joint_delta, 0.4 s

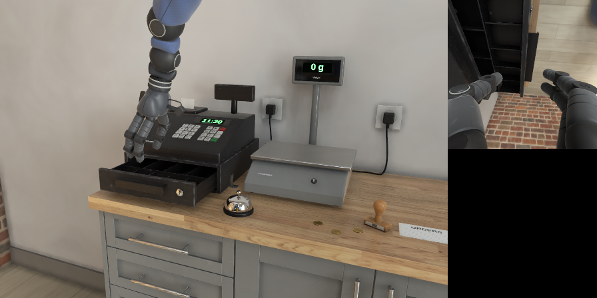R joints -54 138 19 92 -26 20 6, 874 -482 170, 24 17 -96, -69 72 -4, 80, tips 0 -52 177, 15 50 178, -15 50 178. Torso joints 859. Camera -149 -296 446, 89 -37 -26, -38 -93 1

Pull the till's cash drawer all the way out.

R429505514487538464503501t500500500i500500500m500501500
